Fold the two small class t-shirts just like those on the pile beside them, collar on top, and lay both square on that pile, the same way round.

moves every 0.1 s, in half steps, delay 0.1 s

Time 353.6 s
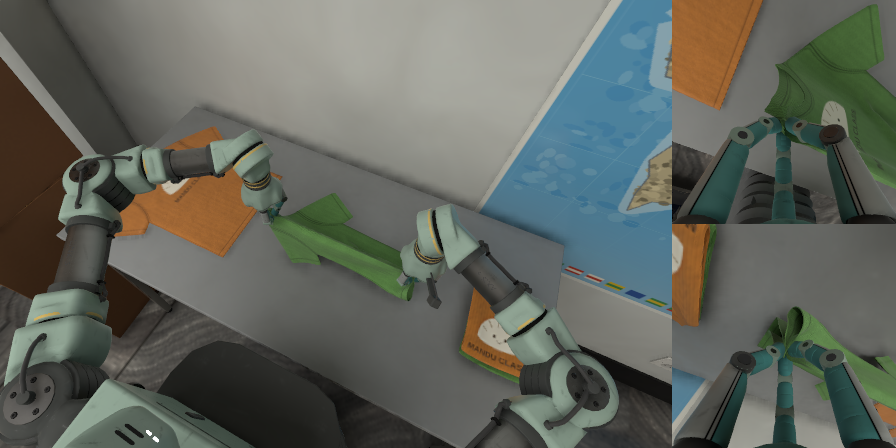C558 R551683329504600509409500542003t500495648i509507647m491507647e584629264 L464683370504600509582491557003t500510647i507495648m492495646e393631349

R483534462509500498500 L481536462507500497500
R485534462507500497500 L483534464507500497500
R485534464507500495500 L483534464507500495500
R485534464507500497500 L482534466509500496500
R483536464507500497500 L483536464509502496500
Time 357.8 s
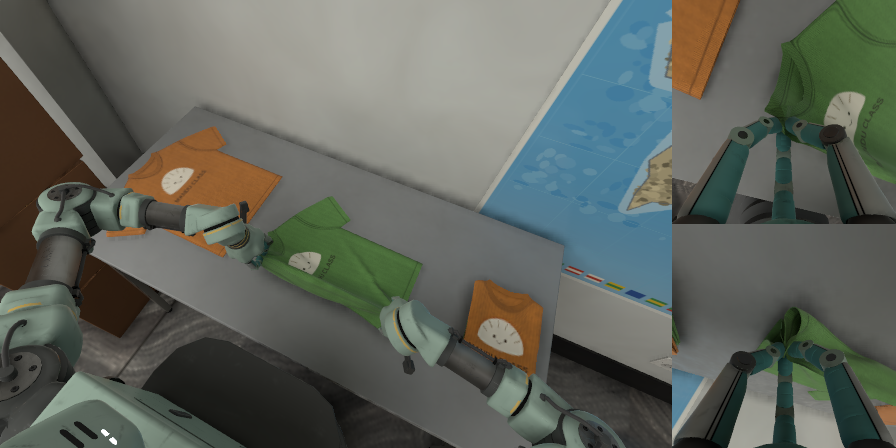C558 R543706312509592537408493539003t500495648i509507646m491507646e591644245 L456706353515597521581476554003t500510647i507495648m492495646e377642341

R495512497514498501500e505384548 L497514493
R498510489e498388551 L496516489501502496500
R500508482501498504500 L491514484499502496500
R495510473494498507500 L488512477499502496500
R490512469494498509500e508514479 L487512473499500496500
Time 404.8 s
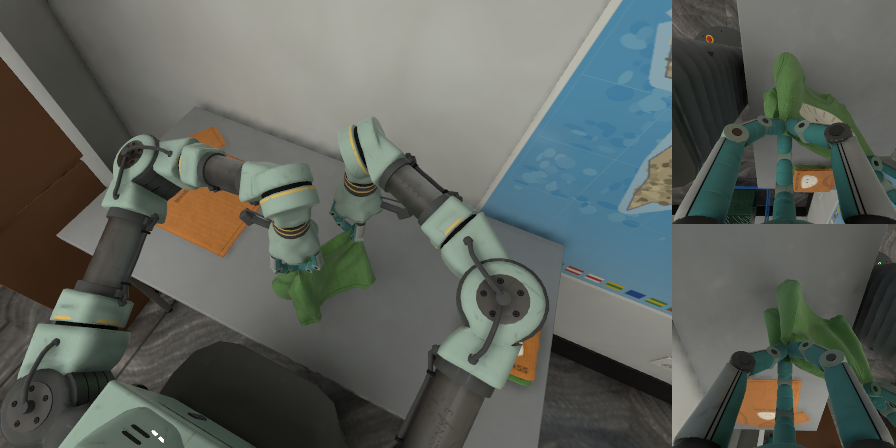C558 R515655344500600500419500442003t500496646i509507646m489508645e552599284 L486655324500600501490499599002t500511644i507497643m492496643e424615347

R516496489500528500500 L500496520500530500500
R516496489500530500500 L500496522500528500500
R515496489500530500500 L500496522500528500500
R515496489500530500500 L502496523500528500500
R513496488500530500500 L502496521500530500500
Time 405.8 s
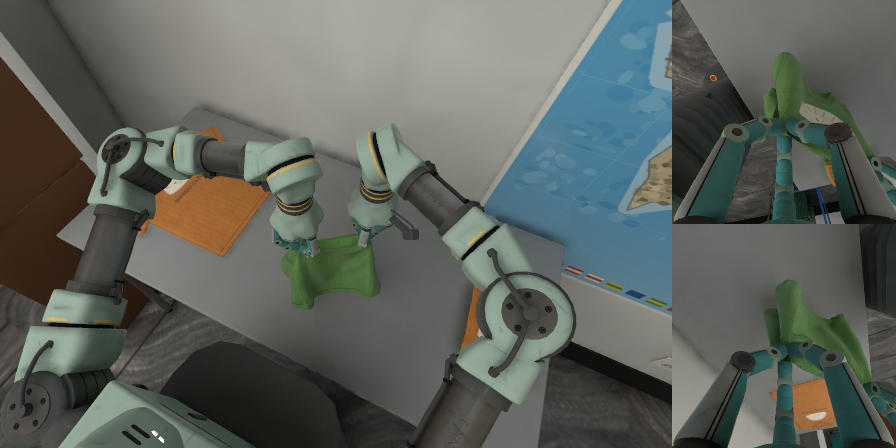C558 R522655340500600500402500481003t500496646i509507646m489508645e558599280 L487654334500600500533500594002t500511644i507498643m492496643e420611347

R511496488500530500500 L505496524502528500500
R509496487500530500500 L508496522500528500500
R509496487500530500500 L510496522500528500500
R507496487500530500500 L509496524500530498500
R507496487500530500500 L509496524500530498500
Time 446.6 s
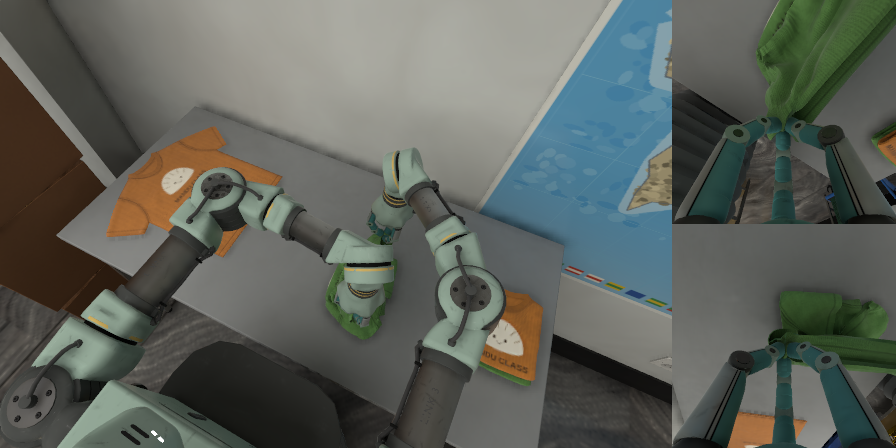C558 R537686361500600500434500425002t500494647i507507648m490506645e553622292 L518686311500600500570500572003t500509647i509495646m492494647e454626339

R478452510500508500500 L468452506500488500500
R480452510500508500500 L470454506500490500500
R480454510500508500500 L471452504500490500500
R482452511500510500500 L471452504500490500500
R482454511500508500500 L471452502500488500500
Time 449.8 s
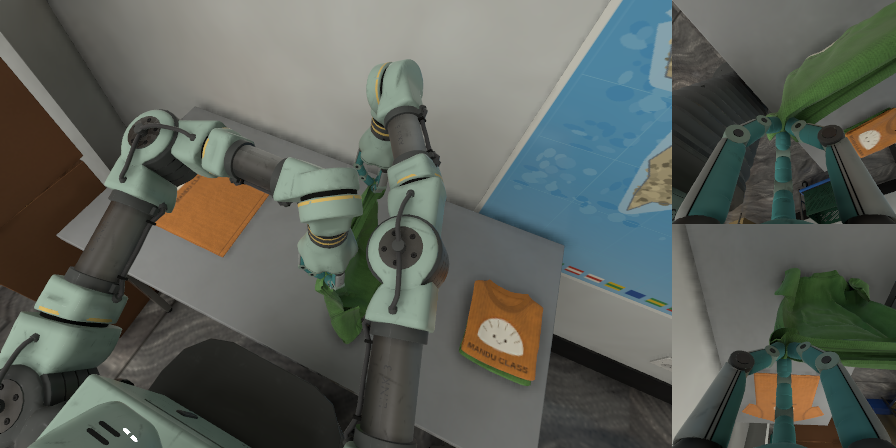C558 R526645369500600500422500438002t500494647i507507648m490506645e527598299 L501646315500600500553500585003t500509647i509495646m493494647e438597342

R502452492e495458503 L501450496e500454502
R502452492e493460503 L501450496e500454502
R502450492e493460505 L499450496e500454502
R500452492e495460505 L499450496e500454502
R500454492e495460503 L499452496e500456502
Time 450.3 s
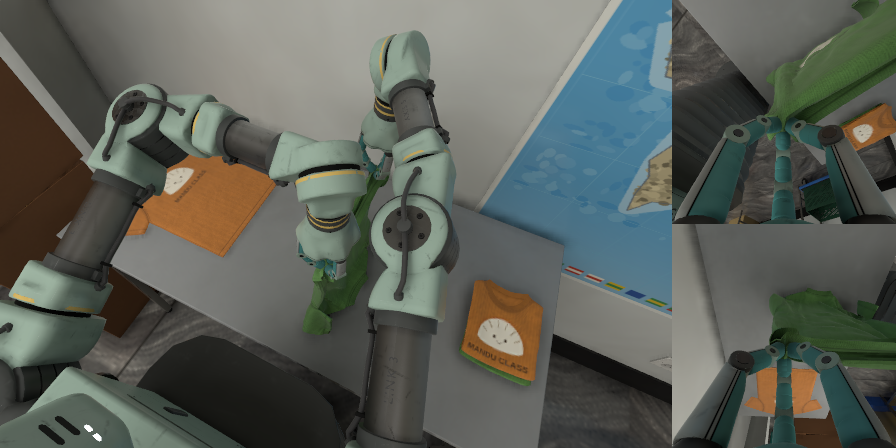C558 R527635369500600500422500438002t500494647i507507648m490506645e527588299 L501635315500600500552500585003t500509647i509495646m493494647e438586342

R502456492e495462503 L501454496e500458502
R502454492e495462505 L501454496e500458502
R502450492e493462505 L501452496e500456502
R502452492e495460503 L499452496e500456502
R502454492e497460504 L499452496e500456502
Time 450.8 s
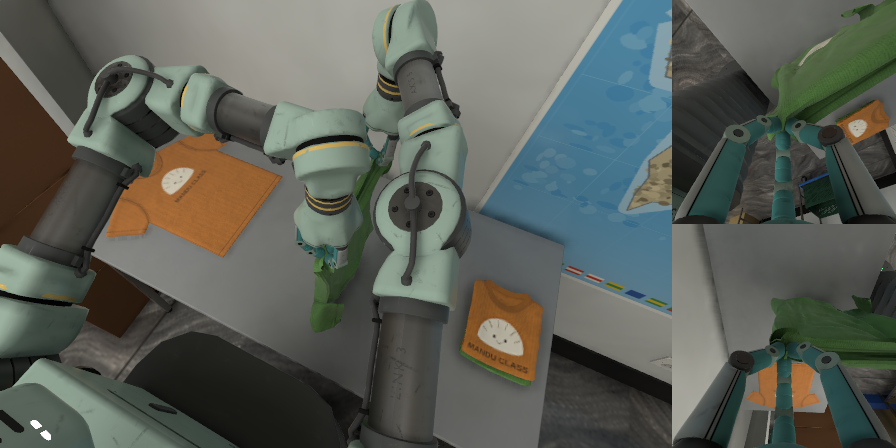C558 R526624369500600500422500438002t500494647i507507648m490506645e527577299 L501625315500600500552500585003t500509647i509495646m493494647e438576342

R502452492e495458503 L499450496e500454502
R500452492e495458503 L501450496e500454502
R502450492e495458505 L501450496e500454502
R500450492e497456504 L501450496e502452502
R502454492e504456503 L499452494e501456504
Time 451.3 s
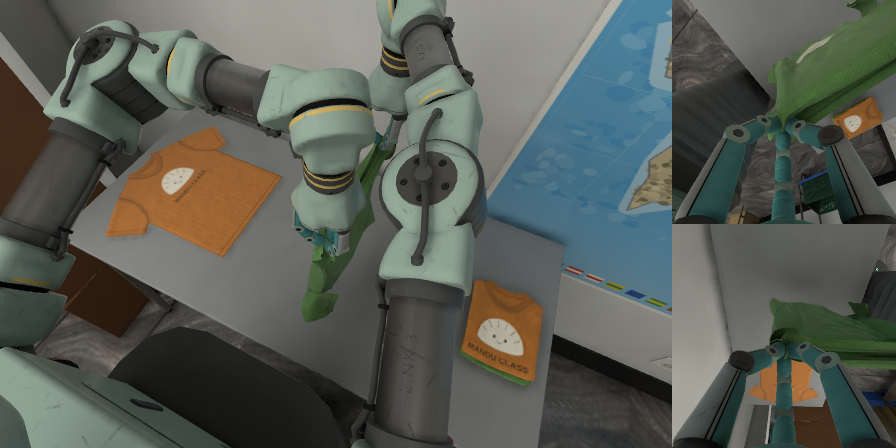C558 R526614369500600500422500438002t500494647i507507648m490506645e527567299 L501614315500600500552500585003t500509647i509495646m493494647e438565342

R502464490e506462501 L499462494e501462504
R502478490e504478503 L499476494e501478504
Re499496506
hold
hold
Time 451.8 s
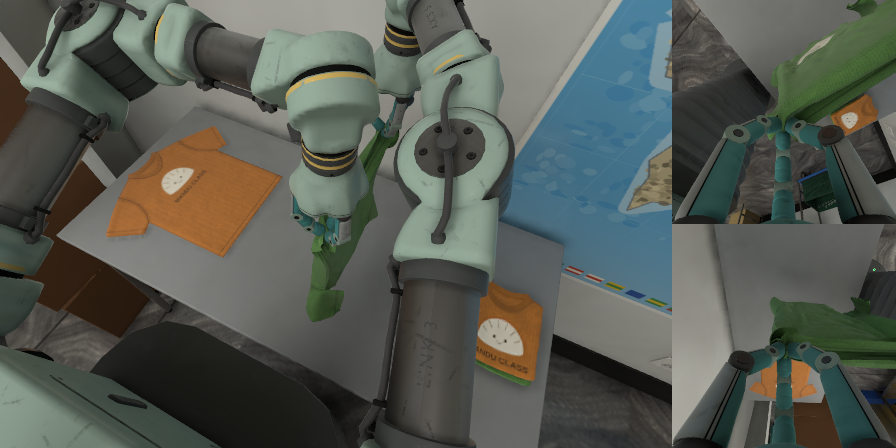C558 R527607369500600500422500438002t500494647i507507648m490506645e529558298 L501607315500600500552500585003t500509647i509495646m493494647e438558343

hold
L499496496
hold
hold
hold
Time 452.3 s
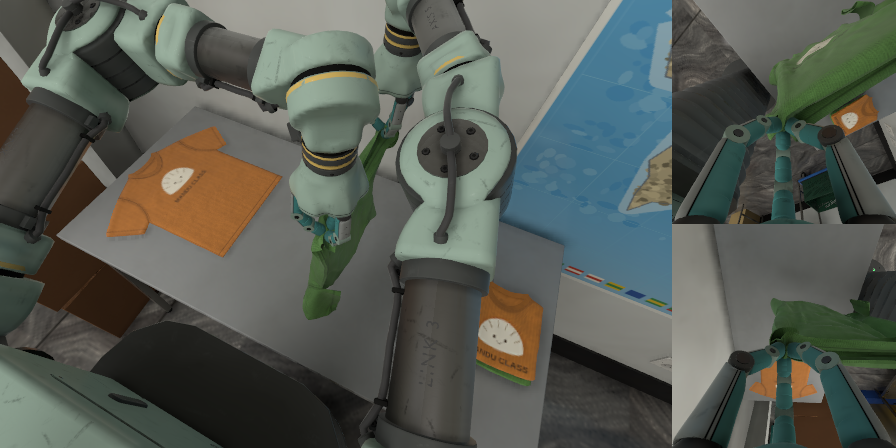C558 R526607369500600500422500438002t500494647i507508648m490506645e529558298 L501607315500600500552500585003t500509647i509495646m493494647e438558343

hold
hold
hold
hold
hold
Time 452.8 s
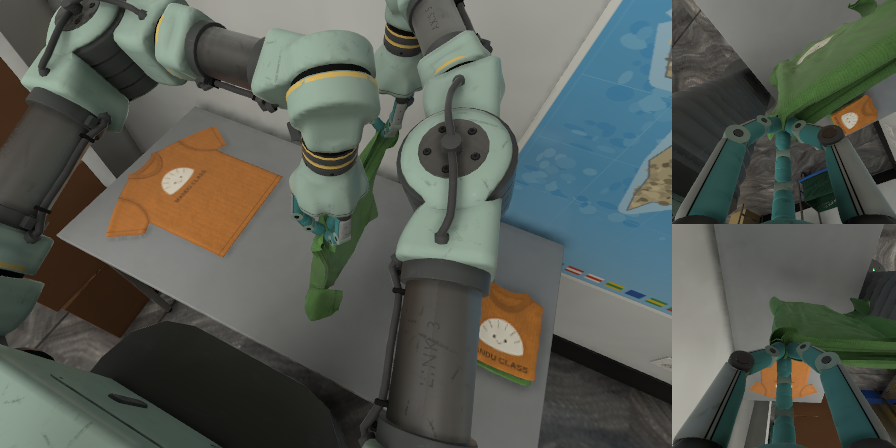C558 R526607369500600500422500438002t500494647i507508648m490506645e529558298 L501607315500600500552500585003t500509647i509495646m493494647e438558343

hold
hold
hold
hold
hold
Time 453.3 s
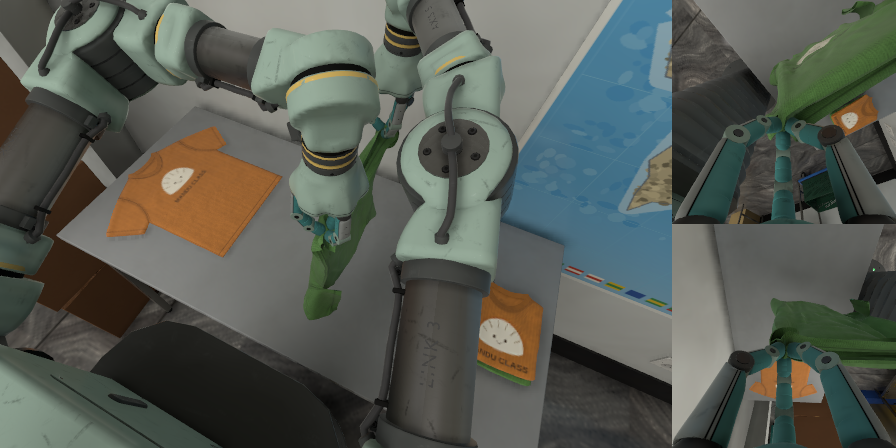C558 R526607369500600500422500438002t500494647i507508648m490506645e529558298 L501607315500600500552500585003t500509647i509495646m493494647e438558343

hold
hold
hold
hold
hold
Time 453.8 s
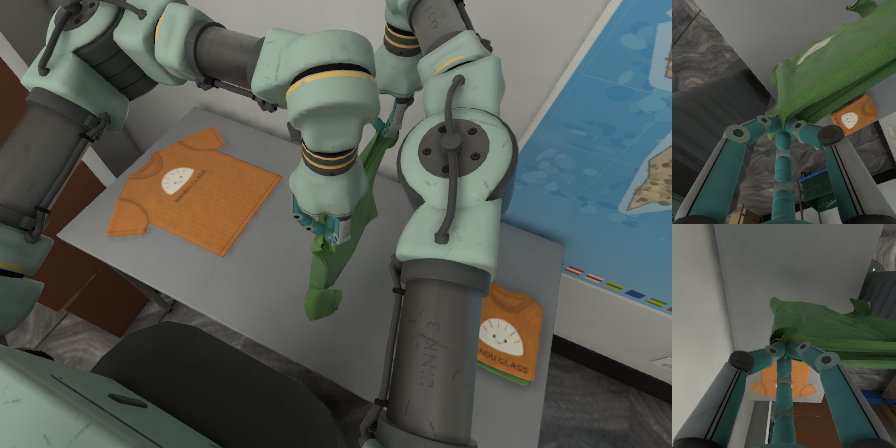C558 R526607369500600500422500438002t500494647i507508648m490506645e529558298 L501607315500600500552500585003t500509647i509495646m493494647e438558343

hold
hold
R472502496505500503500 L471500500501500504500
R443502499511500508500 L444500505503500507500
R418502502514498513500 L418502510504500511500
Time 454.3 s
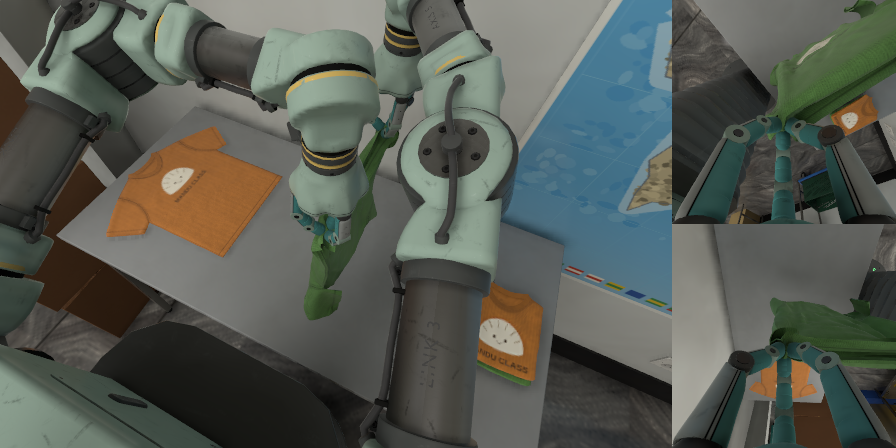C558 R526607369499600501422500438002t500494647i507508648m490506645e529558298 L501607315499600500552500585003t500509647i509495646m493494647e438557343

R412502503513498515500 L410502510504500511500
R411504507513498515500 L408502510505500513500
R413504507515500515500 L410502510505500513500
R413504507515500515500 L412502511505500513500
R413502505515498515500 L414502509504500513500
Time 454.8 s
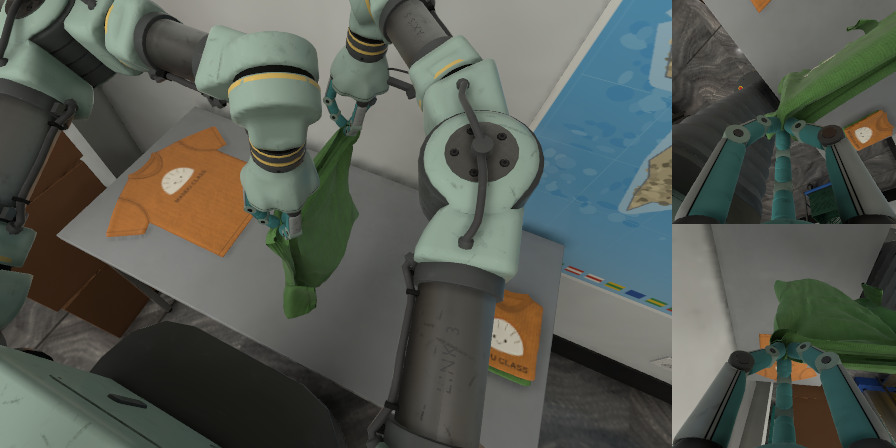C558 R508608371490599510423498437002t500494647i507508648m490506645e533558297 L482608318492600504552501585003t500509647i509495646m493494647e425555345

R413504505515498515500 L414502509504500513500
R413502507515498515500 L414502509504500513500
R413502507515498515500 L412502511505500513500
R413502507515498515500 L412502511505500513500
R413504507515498515500 L414502511505500513500
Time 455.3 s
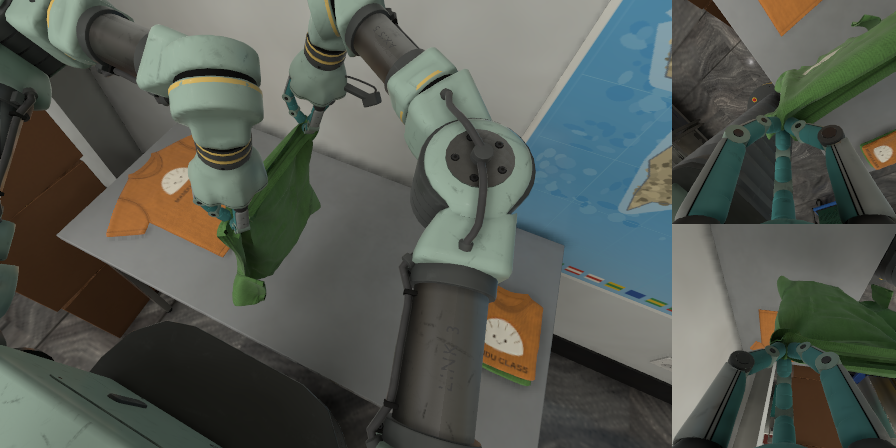C558 R489609373479596519424496436002t500494647i507508648m490506645e532561299 L464609321483598507552503585002t500509647i509495646m493494647e411553346

R413504507515498515500 L414500509504500513500
R413504507513498515500 L416500510504500513500
R421504507513500515500 L421504509504500511500
R448520506510500510500 L449520508504500509500
R485536505m526485480 L483538505
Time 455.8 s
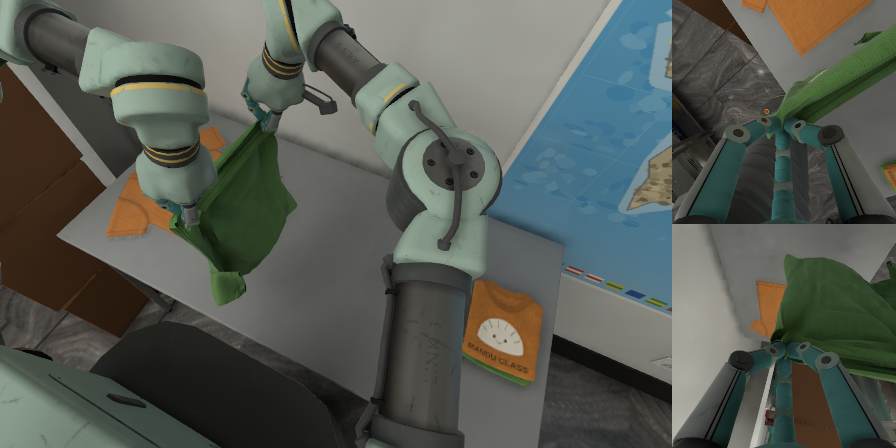C558 R470610376469591528425495434002t500494647i506507648m490506645e527566301 L445610324474596510552505585002t500509647i509495646m493494647e396552344

R511550504 L511550504
R527556506 L525554505
R542554506502500500500 L541552508
R555550509502500498500 L555550509
R565546511504500499500 L567548511
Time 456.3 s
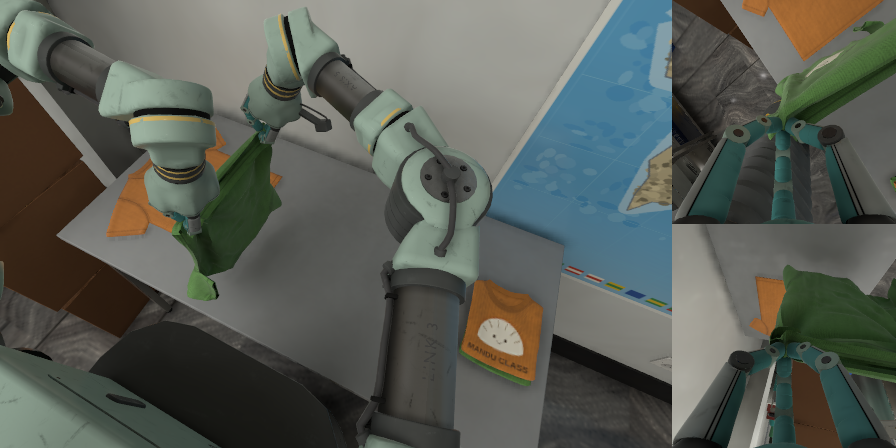C558 R470620378467589530425494434002t500494647i506507648m490506645e529574301 L445620326472595511552505585002t500509647i509495646m493494647e397557346

R571546512505500497500 L571548510
R573546513507500497500 L573548511
R573548513 L573548511
R571546512506500499500 L573548513
R571548512504500499500 L573548513
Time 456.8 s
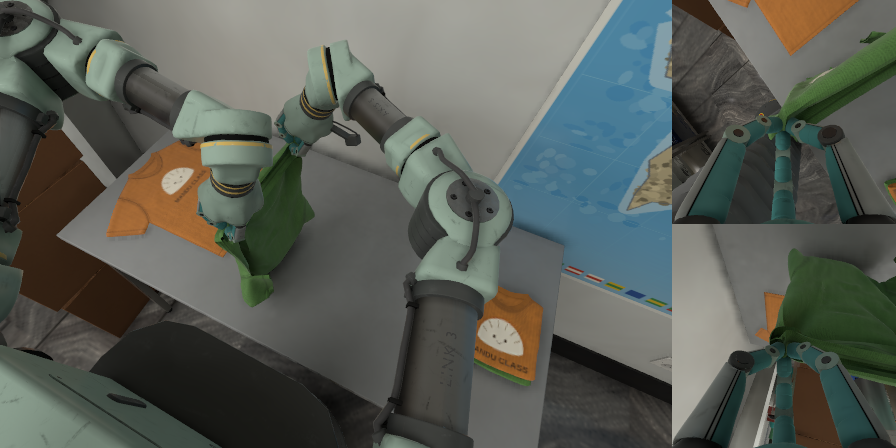C558 R484630381468589533425498434002t500494647i506507648m490506645e537581300 L459630330472595511552506585002t500509647i509495646m493494647e412564349

R569546512504500499500 L573548513
R569548510505500497500 L574548509
R567550499 L572552498
R568554487 L568556487
R566556479 L566560479
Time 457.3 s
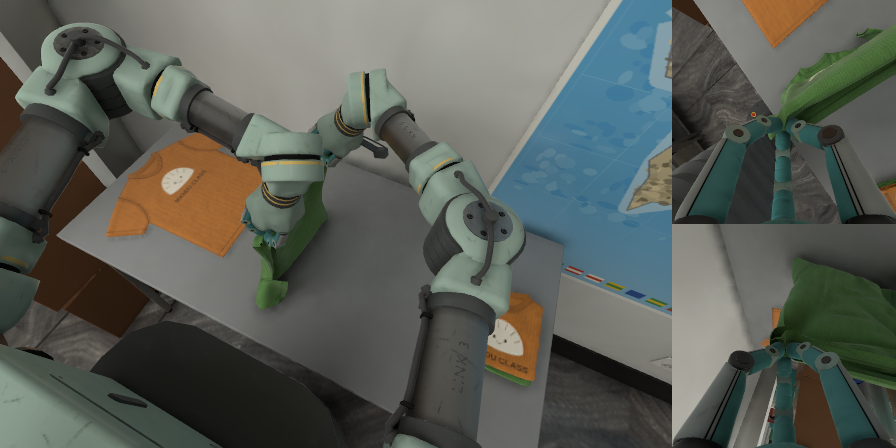C558 R499641385469588536425500433002t500494647i506507648m490506645e543588297 L474641333472595511552506585002t500509647i509495646m493494647e426571349

R564558474 L566560475
R562560474 L567560473
R562560476 L565560472
R562560476 L564562474e564560476
R560556477 L560558475
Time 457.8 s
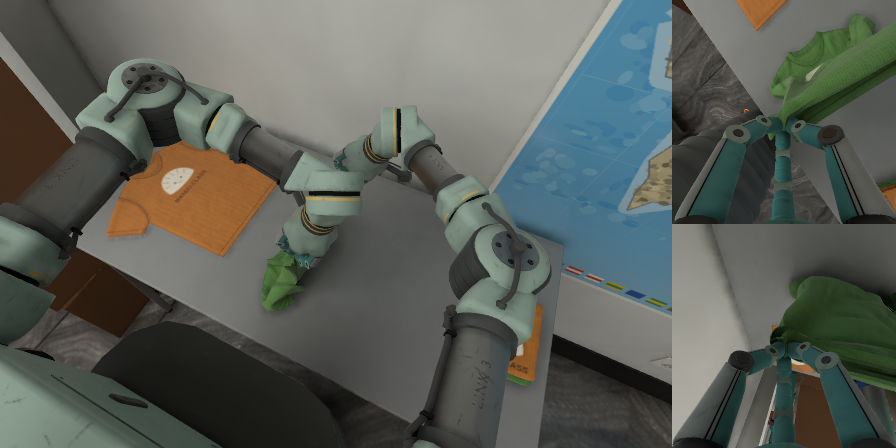C558 R513654380469588536425501433002t500494647i506507648m490506645e553596292 L488654329472595511552505585002t500509647i509495646m493494647e440581346

R540538482 L544540482
R520518490 L523520488
hold
hold
hold
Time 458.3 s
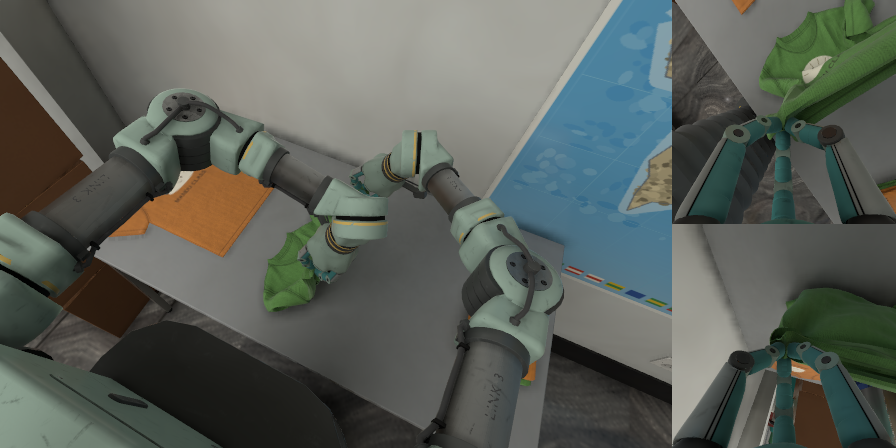C558 R521663378469588536425501433002t500494647i506507648m490506645e557600288 L496662326472595511552505585002t500509647i509495646m493494647e448588342

hold
hold
hold
hold
hold
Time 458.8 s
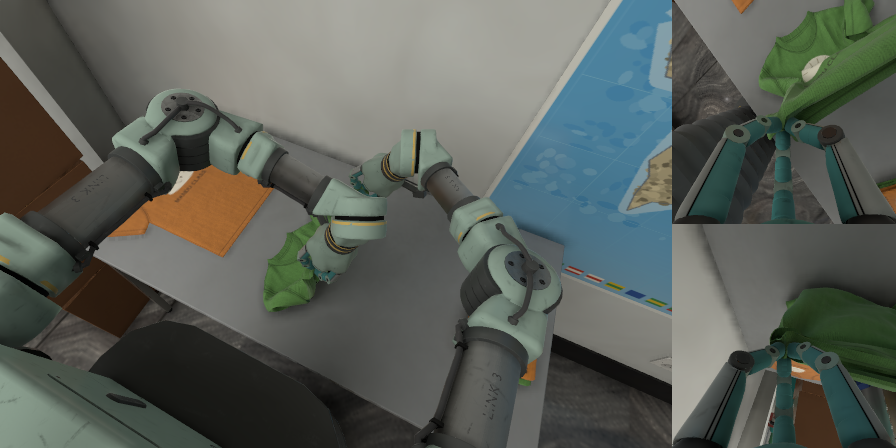C558 R521662378469588536425501433002t500494647i506507648m490506645e557600288 L496662326472595511552505585002t500509647i509495646m493494647e448588342

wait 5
Re493510503 Le500502500
hold
Re495512503 Le500504500
L498496498
Re497510505 Le500506502
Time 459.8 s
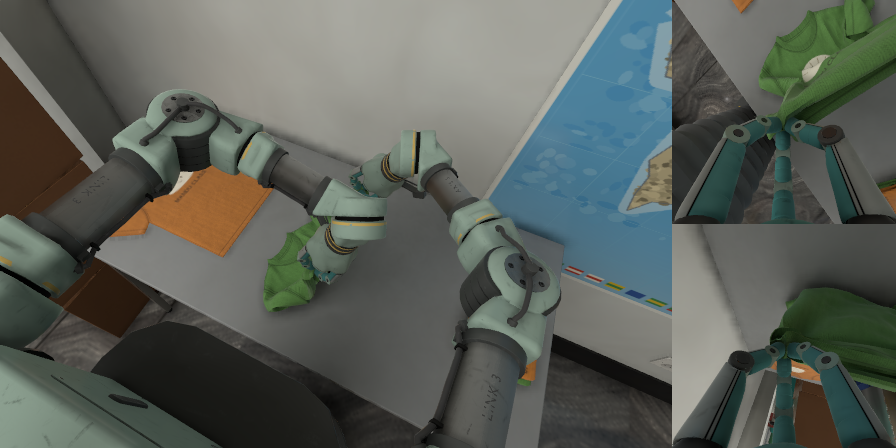C558 R521663378469588536425501433002t500494647i506507648m490506645e557601288 L496662326472595511552505585002t500509647i509495646m493494647e448589342

hold
R498494498e499516504 L498496498e498512502
Re499516504 Le498510502
Re499518504 Le498512502
Re499520506 Le498514502
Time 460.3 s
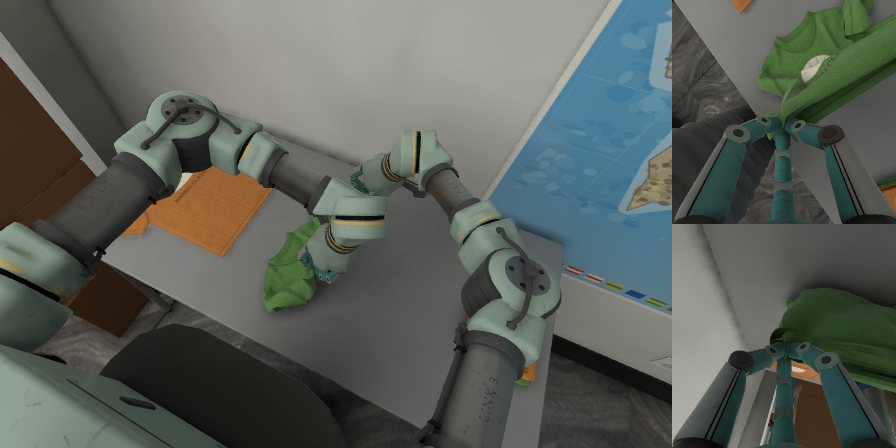C558 R521662378469588536425501434002t500494647i506507648m490506645e558603288 L496662326472595511552505585002t500509647i509495646m493494647e448590343

Re497520505 Le498512500
Re497522505 Le498516500
Re497522505 Le498514500
Re497520505 Le496514499
Re497520505 Le496514497
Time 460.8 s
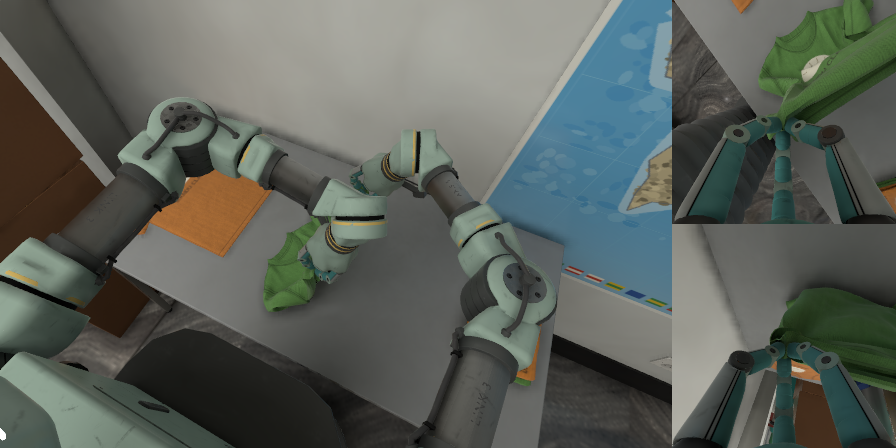C558 R521662378469588536425501434002t500494647i506507648m490506645e559607288 L496662326472595511552505585002t500509647i509495646m493494647e448593343

Re497522505 Le496516497
Re495524505 Le497516495
Re495524505 Le497516495
Re493522505 Le497514495
Re493520505 Le497514495
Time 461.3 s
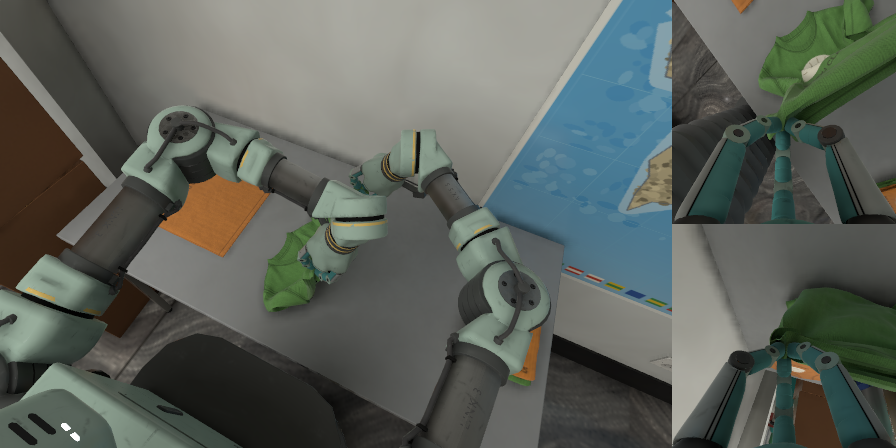C558 R521662378469588536425501434002t500494647i506507648m490506645e560612289 L496662326472595511552505585002t500509647i509495646m493494647e447596342

Re491520504 Le497514495
Re491520504 Le497514493
Re491520504 Le497516493
Re489520504 Lm530519475e497516493
Re489520506 Le498514491
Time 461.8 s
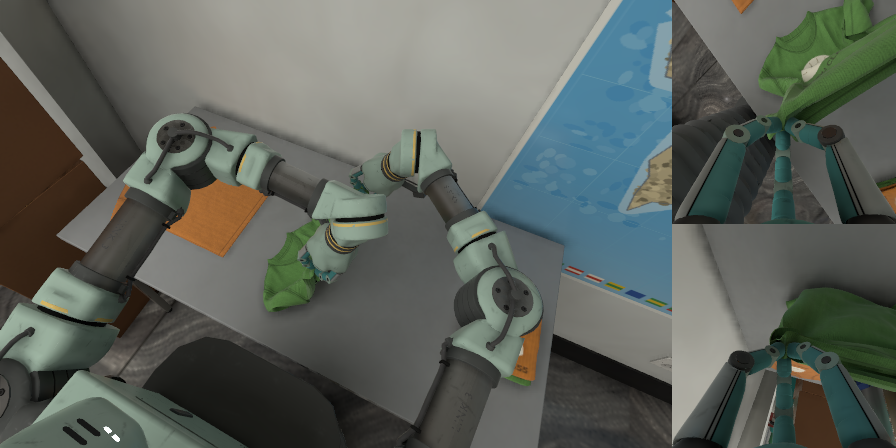C558 R521662378469588536425501434002t500494647i506507648m490506645e560615289 L496662326472595511552505585002t500509647i509495646m493494647e446598341

R496496497e489520506 Le496514491
R496498497e487522505 Le496516489
Re487522505 Le496516489
Re487520505 Le498514491
Re489516506 L498500498e499512494
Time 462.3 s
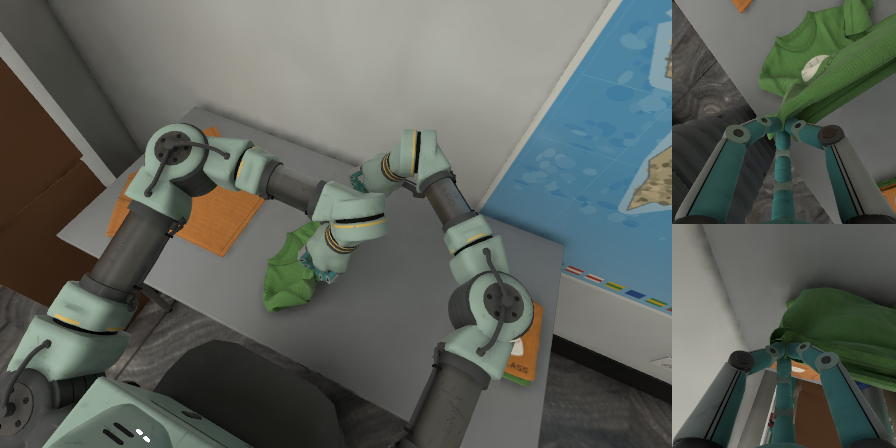C558 R521662378469588536425501434002t500494647i506507648m490506645e558619289 L496662326472595511552505585002t500509647i509495646m493494647e445601339

Re489512504 Le499508494
R498500498
hold
Re493506505 Le500506500
hold
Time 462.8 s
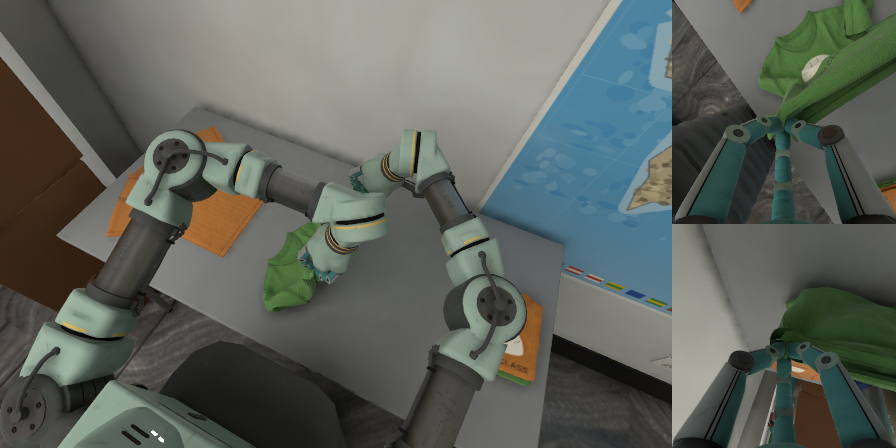C558 R521662378469588536425501433002t500494647i506507648m490506645e557621289 L496662326472595511552505585002t500509647i509495646m493494647e445602337

hold
hold
hold
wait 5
R516516489 L515516487499500496500
R535536480498502498500 L533536478497500493500
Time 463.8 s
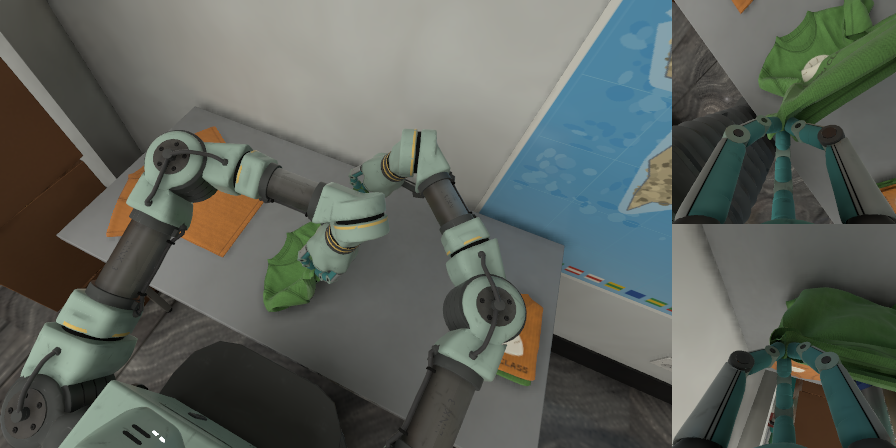C558 R521662378469588536425501433002t500494647i506507648m490506645e557621289 L496662326472595511552505585002t500509647i509495646m493494647e445603337

R553552472496502497500 L551552471496500489500
R555556470496502497500 L557556471494500489500
R555556470496502497500 L555554470494500489500
R553554470497502495500 L553554470494500489500
R553554470 L553554470496500487500
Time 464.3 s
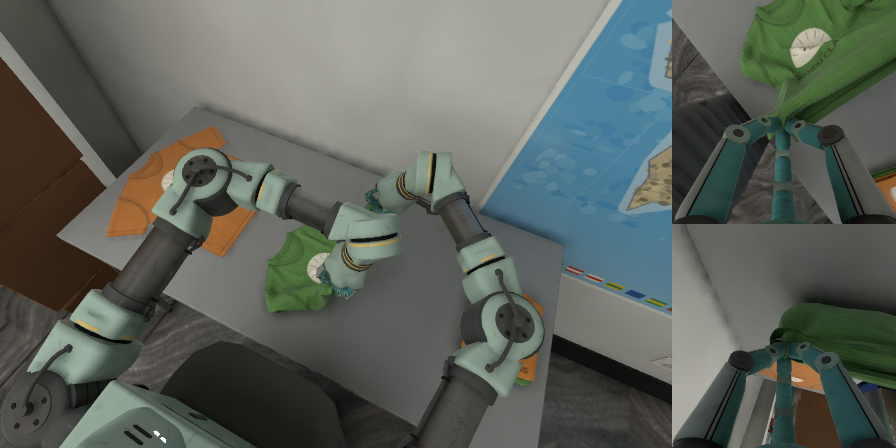C558 R532673373471589534424501434002t500494647i506507648m490506645e565627284 L507673321479597508552504585002t500509647i509495646m493494647e452612337

R553554470497500495500 L553556470496500487500
R555554472496500497500 L555556470496500487500
R555554472496502497500 L555556470494500489500
R553554472496502497500 L553554470494500489500
R553554470497502495500 L553554472496500487500
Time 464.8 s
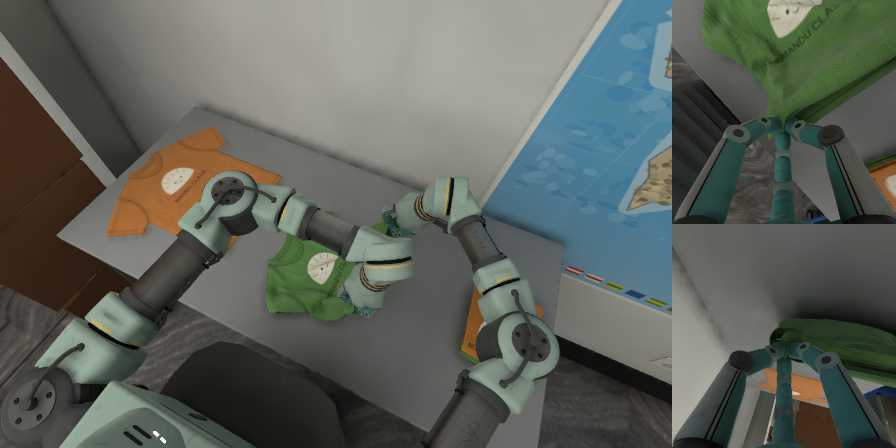C558 R544685367473591532424501435002t500494647i506507648m490506645e572633279 L519685315487599505552503585002t500509647i509495646m493494647e460623335

R550552473495500493500 L550552473496500487500
R548548475495502493500 L548550475495500485500
R546546477495502493500 L546548475495500485500
R546544477495502493500 L546546477495500485500
R546544477495502493500 L546546477495500485500
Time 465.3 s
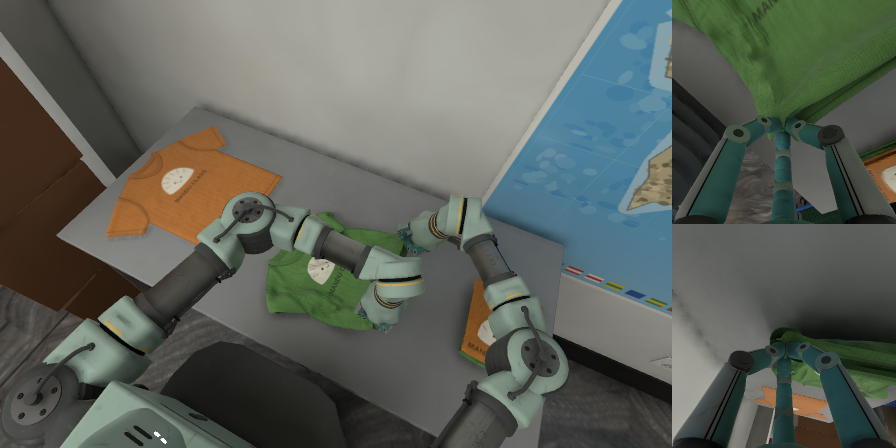C558 R555696361477593530423502436002t500494647i506507648m490506645e577638274 L530696310497600501552501585002t500509647i509495646m493494647e466634332

R546544477495502493500 L546544477495500487500
R546544477495502493500 L546546477493500484500
R545544478495502493500 L546544475495500485500e519562477
R546544477495502493500 L546546477495500485500e517560477
R546544477497502493500 L546546477495500485500
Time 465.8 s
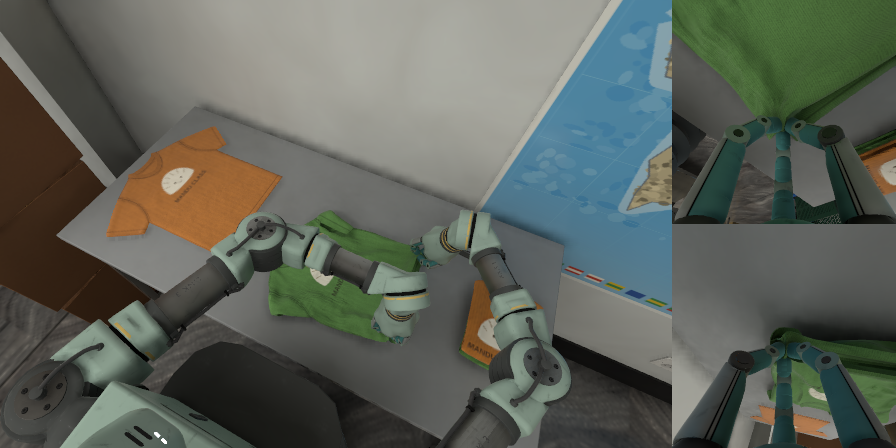C558 R565707357482595526423503437002t500494647i506507648m490506645e579642271 L541706305507600497552499585002t500509647i509495646m493494647e470644329

R546544477497502493500 L546546477495500485500
R543542478497502493500 L544542476495500487500
R530528484497500495500 L530530484496500491500
L516514491
hold
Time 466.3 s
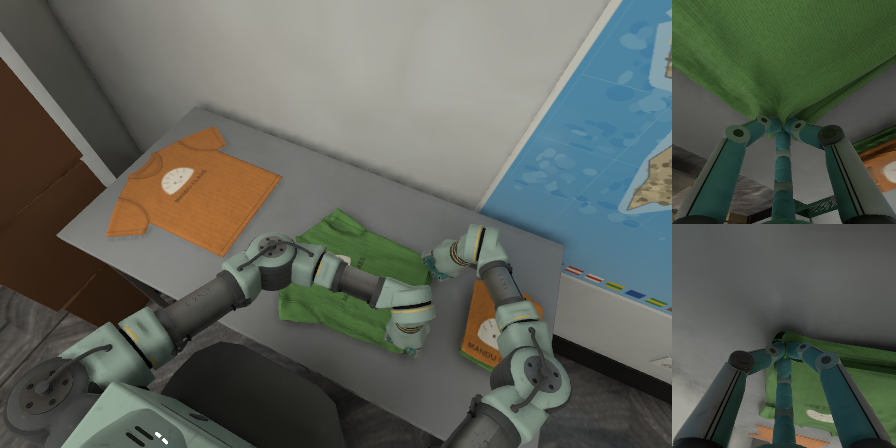C558 R575715352486596524422505437002t500494647i506507648m490506645e581646268 L550715301515599494552497585002t500509647i509495646m493494647e473654324

R496498499
L496498497500500498500
hold
hold
hold
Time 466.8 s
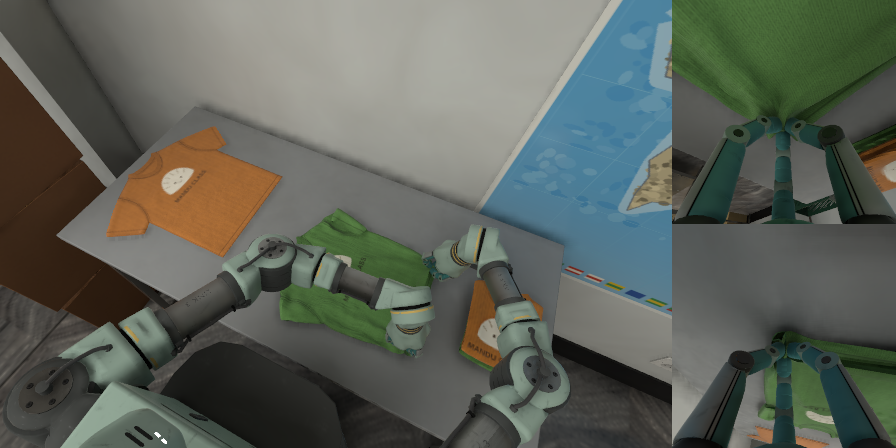C558 R575716352486596524423505437002t500494647i506507648m490506645e580646268 L550715301516599494552497585002t500509647i509495646m493494647e473655323

R498494500i470479473 L498494498t500477485i473516478m529518475
Rt500513490i481485483m516490488 Lt500487491i483510487m519512485
R498492500t500490497i504499495m497502498 L498492498t500508498i503498497m496499496
R498492498t500475500i521508499m482510501 L498492498t500517499i519489500m480490499
R500490498t500477500i524511499m479513502 L498490498t500525500i522486501m477487500
R500490498t500480501i522511501m481511503 L498490498t500520501m480488502
R498490498t500492500i510506500m492505501 L498492498t500510501i508495501m491495501
